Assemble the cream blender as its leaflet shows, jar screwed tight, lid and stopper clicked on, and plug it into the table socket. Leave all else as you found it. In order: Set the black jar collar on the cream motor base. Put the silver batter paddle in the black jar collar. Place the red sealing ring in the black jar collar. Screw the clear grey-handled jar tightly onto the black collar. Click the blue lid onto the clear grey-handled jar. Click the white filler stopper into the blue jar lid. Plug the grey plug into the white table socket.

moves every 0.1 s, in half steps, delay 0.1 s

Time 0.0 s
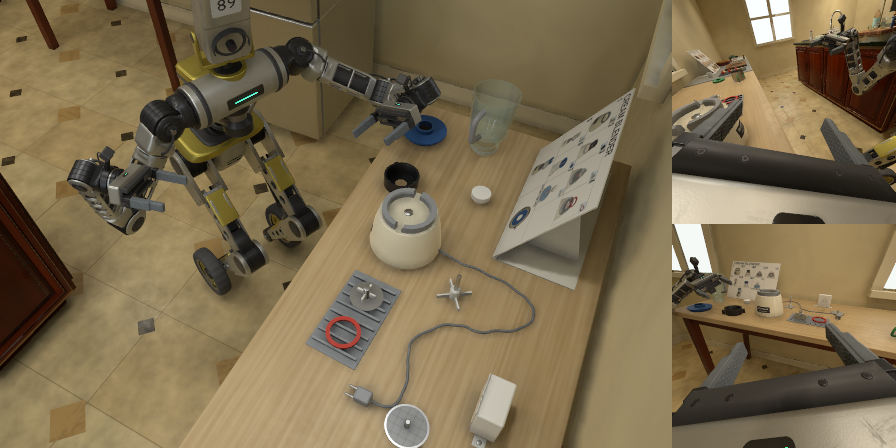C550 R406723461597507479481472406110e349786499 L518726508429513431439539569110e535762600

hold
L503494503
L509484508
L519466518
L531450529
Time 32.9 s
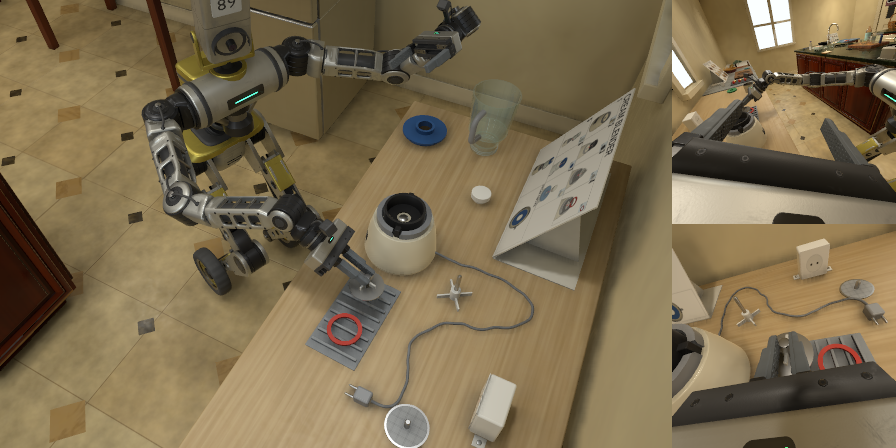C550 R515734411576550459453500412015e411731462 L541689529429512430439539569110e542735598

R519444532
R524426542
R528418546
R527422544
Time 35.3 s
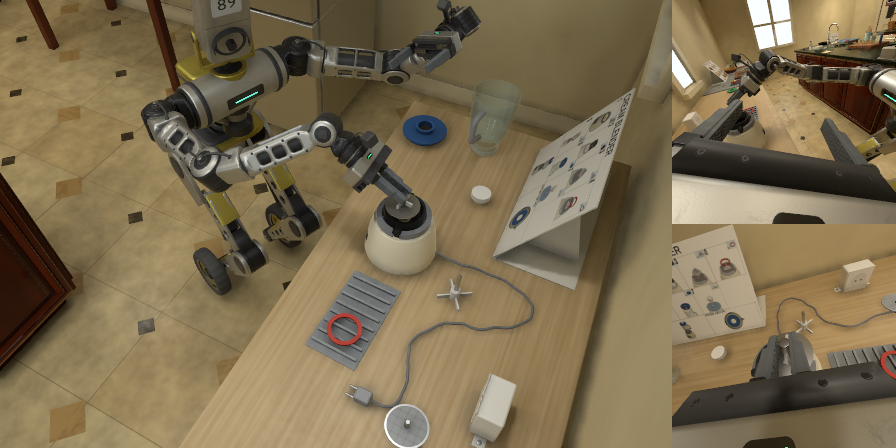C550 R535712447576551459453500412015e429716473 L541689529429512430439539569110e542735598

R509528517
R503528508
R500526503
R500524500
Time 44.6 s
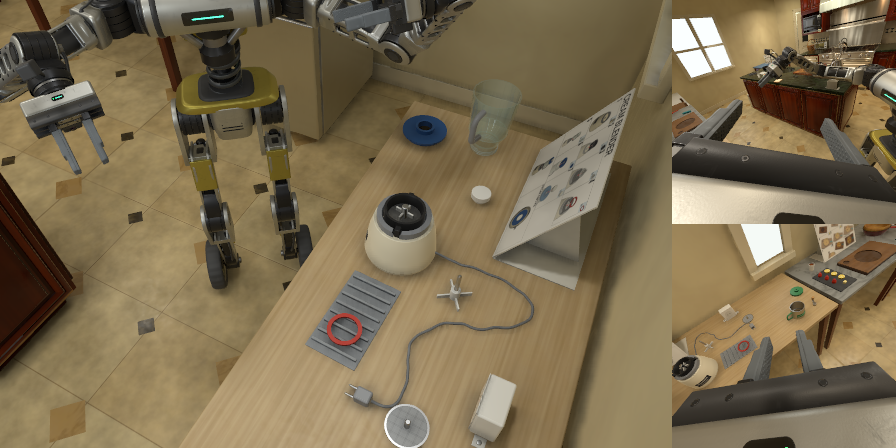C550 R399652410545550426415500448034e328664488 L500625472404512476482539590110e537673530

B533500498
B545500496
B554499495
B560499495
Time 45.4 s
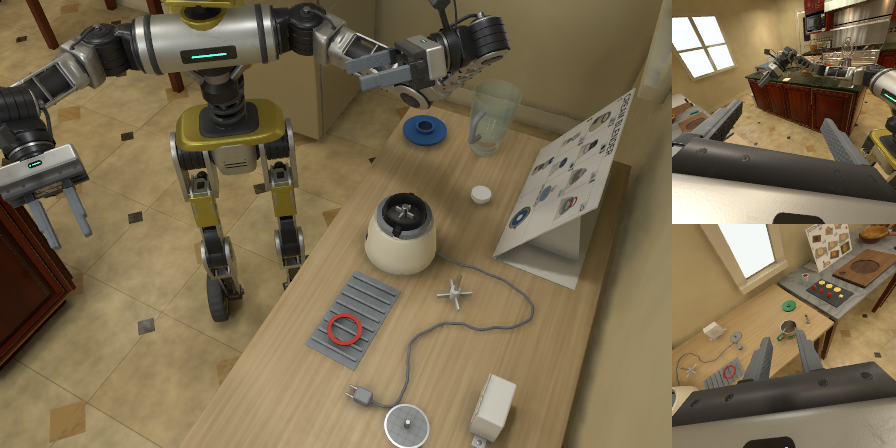C550 R403652366544550426414500450034e333664446 L506626425403512478484539591110e543673483

B546500496
B535500497
B523500499
B510500500
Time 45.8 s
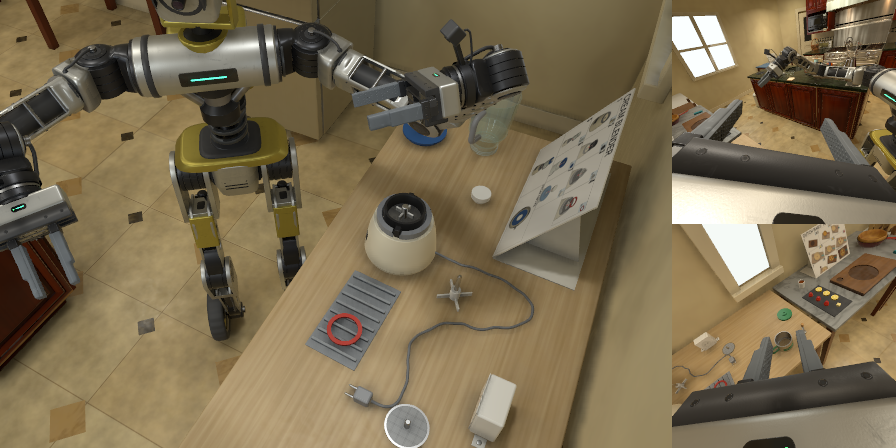C550 R404653350543551425413500450034e335664431 L507626408403512479485539591110e545673466

R500496506500500500500 B503500508
B503500523
R503498500 L503500503 B508500540
R507504496 L507502498 B513500554
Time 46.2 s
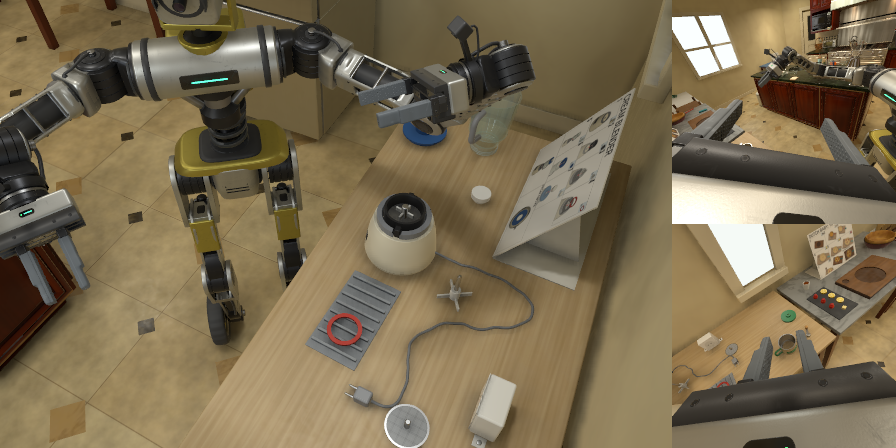C550 R414652348548550428417500445034e341664424 L514625412405512473479539590110e548673472

B516501564
R503500500 B516501568
B515501566
B513501559
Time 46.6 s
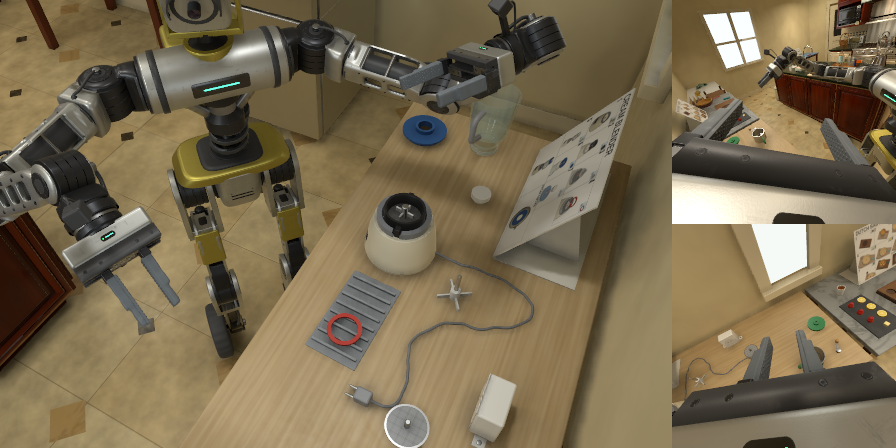C550 R450652341561551439429500430034e362664402 L534626424412512455462539584110e556673490

B510500547
R497500500 B507500531
B503500514
R493500499 L496500496
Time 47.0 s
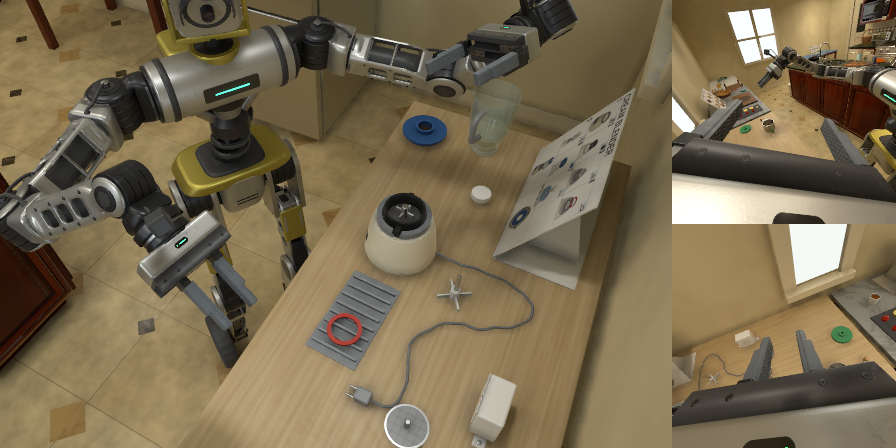C550 R468652341566551445436500423034e374664393 L543626432417512446454539580110e558673499

L497500497
hold
hold
hold
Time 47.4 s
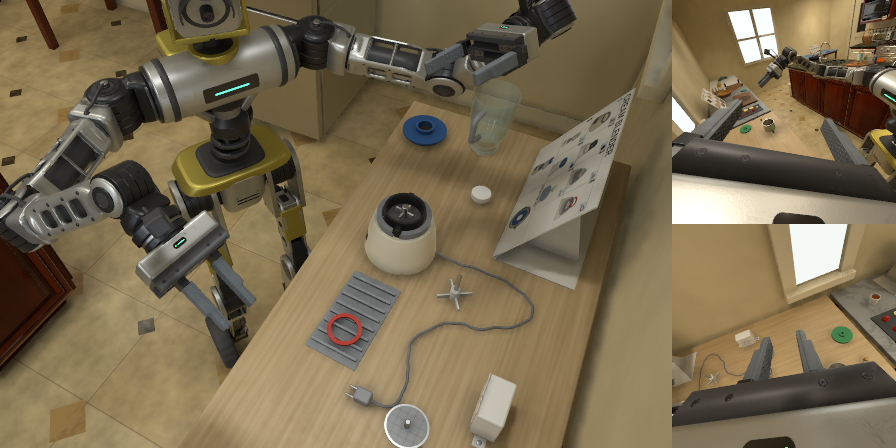C550 R466652341566551445436500423034e373664393 L543626432417512446454539580110e558673499

hold
hold
L496512496503500497486
L490526490505502494472
L481548485511502488500
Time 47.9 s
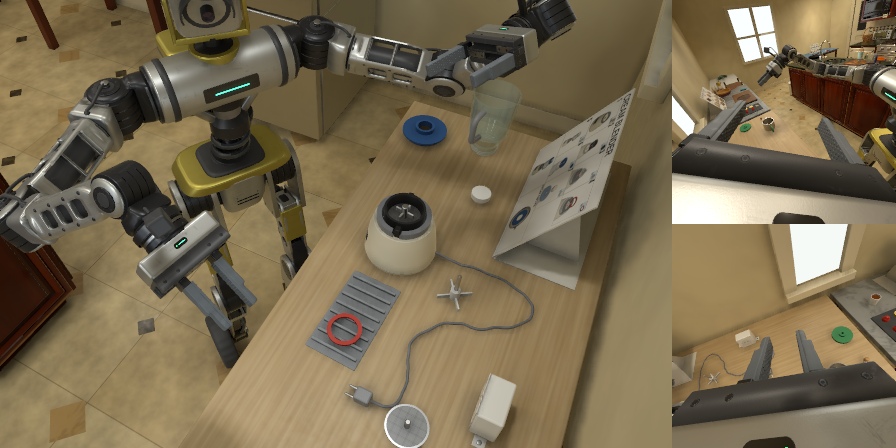C550 R467652341566551445436500423034e373664393 L542628431417515447455538581082e558673499

L474568478516504482486
L467588471519504477500
L462598467522504474485
L461604466523504472500
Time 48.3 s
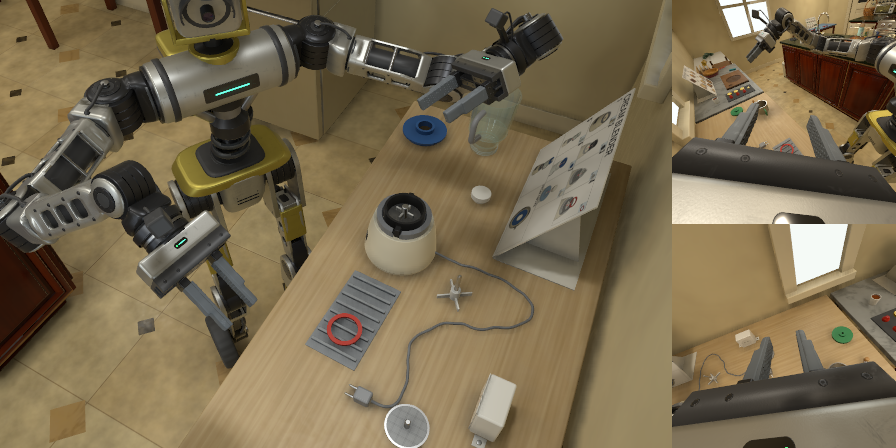C550 R467652341566551445436500423034e373664393 L535646425419535452463533587053e557677498

L462604467522506471486
L461604469519506471500
L462602467519506471486
L464604469520504470500
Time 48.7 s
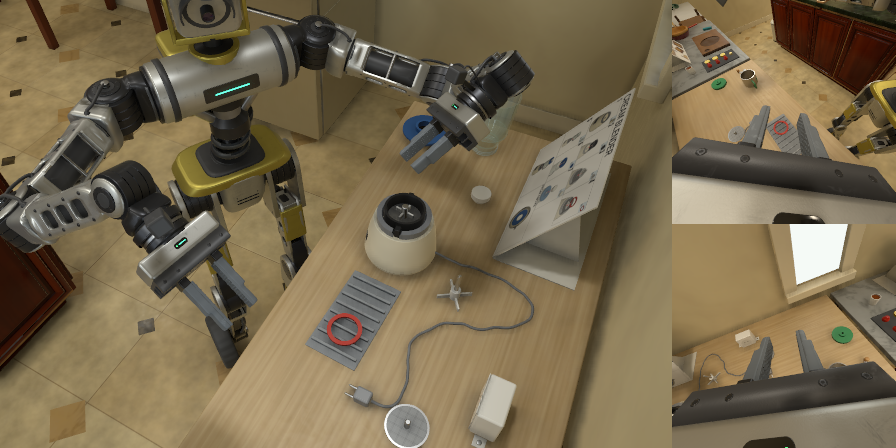C550 R467652341566551445436500423034e373664393 L527668418428558462473527593025e556680495

L464602469520504470493
L464602469517504470500
L465600467517504470500
L465600467516506468500
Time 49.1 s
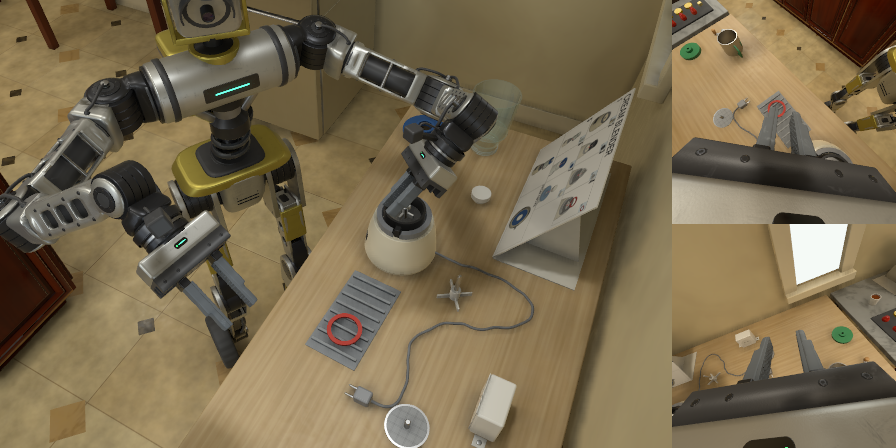C550 R467652341566551445436500423034e373664393 L519690412442577474482519596018e552683489

L465600467516506468500
L465600467514504467500
L466600469514504467500
L466598469514504467500
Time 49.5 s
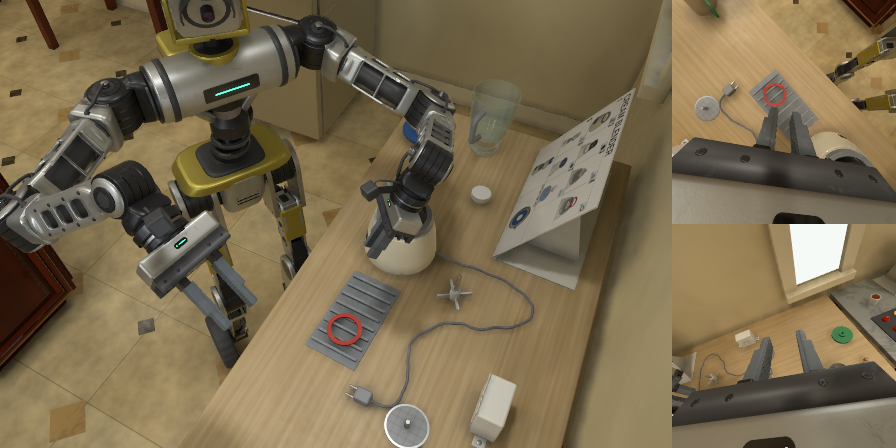C550 R467652341566551445436500423034e373664393 L511712405461591486489511599018e546686479

L468598467513504466500
L468598467512504467500
L468594467512504467500
L471584470509504470500
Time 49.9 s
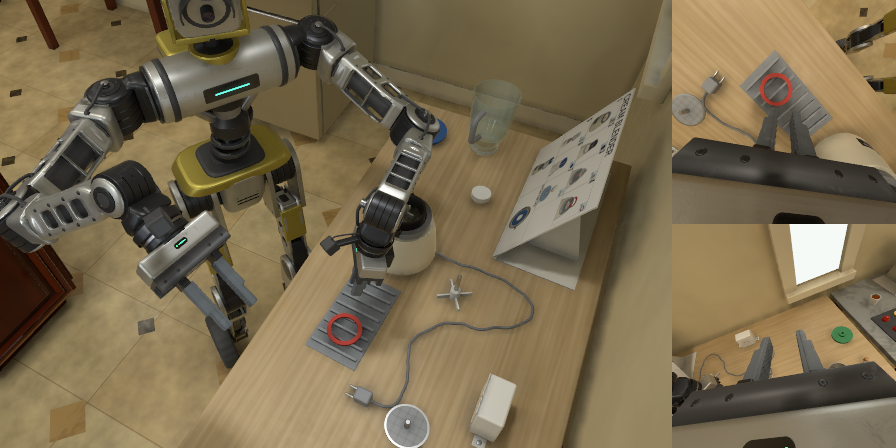C550 R467652341566551445436500423034e373664393 L504733398485599496494503600018e535688468

L475570474506504473500
L482552484504502481500
L488532489502502489500
L496514496
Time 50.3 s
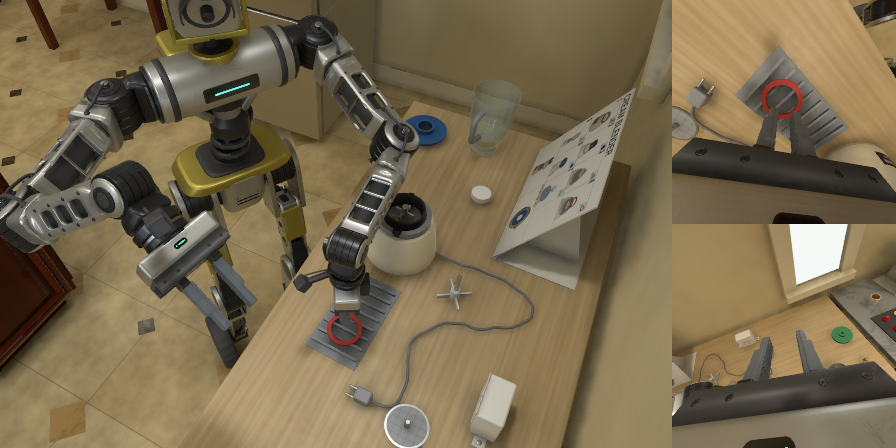C550 R467652341566551445436500423034e373664393 L500744394499600500497500600018e526690461

hold
hold
L500500500
hold
hold
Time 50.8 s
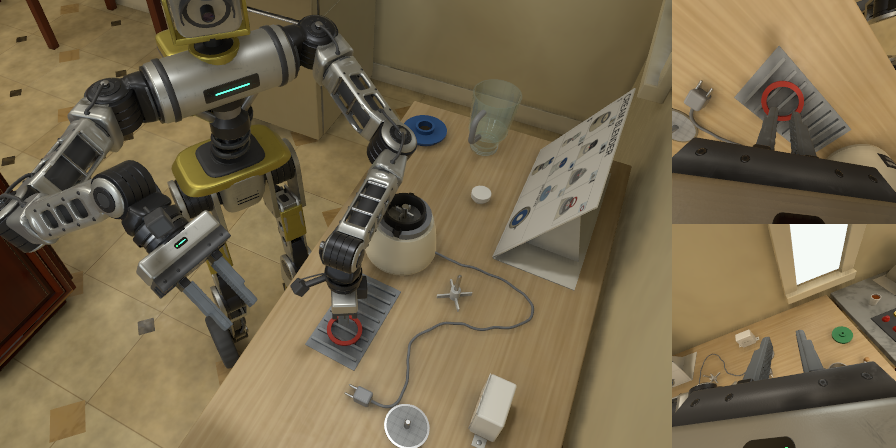C550 R467652341566551445436500423034e373664393 L500745393500600500497500600018e526690461

L501510499
L501522499
L503538500
L503548500
L501550499
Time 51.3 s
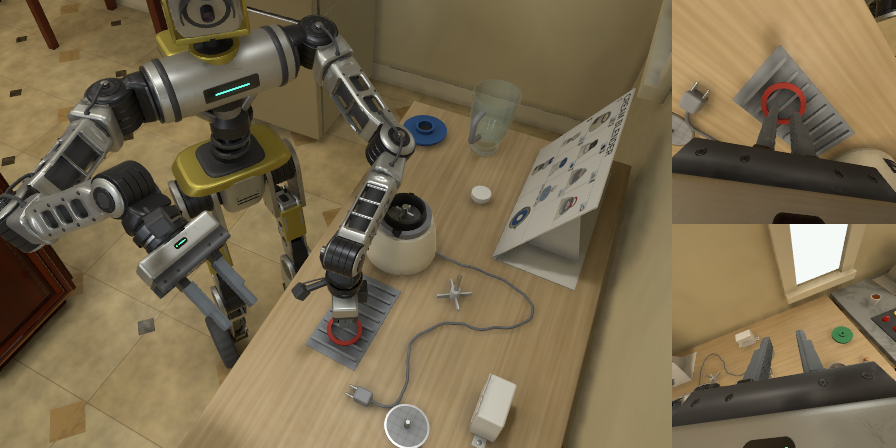C550 R467652341566551445436500423034e373664393 L501750393500600500497500600018e525693461

L500540497
L500528500
L501518501
hold
